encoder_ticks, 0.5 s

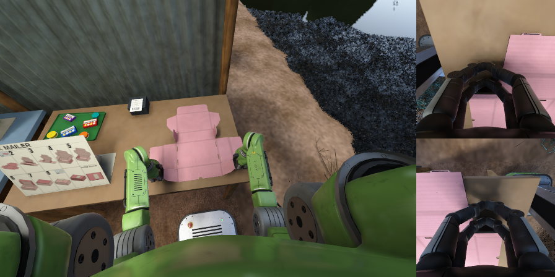R joints 9 -39 67 63 150 110 -45, 387 -220 26, 1 9 -100, -100 -1 -1, 0, tips 18 -5 146, 18 4 146, -18 5 146, -18 -5 146. L joints 8 -43 73 58 151 107 -42, 383 219 24, 1 -9 -100, 100 1 1, 0, tips 18 5 146, 18 -4 146, -18 -5 146, -18 5 146. Torso joints 768. Base. Camera 99 -9 819, 52 -7 -85, -14 -99 0
2146,1599,2808,2764,3750,3305,1537,0,18,-5,146,18,4,146,-18,5,146,-18,-5,146,2145,1557,2879,2706,3770,3262,1569,0,18,5,146,18,-4,146,-18,-5,146,-18,5,146,768,0,0,2048

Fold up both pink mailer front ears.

2145,1608,2800,2764,3745,3316,1533,0,18,18,131,18,-30,121,-18,-30,122,-18,30,122,2144,1560,2886,2693,3767,3265,1568,0,18,-19,131,18,31,122,-18,31,122,-18,-31,122,767,0,0,2048
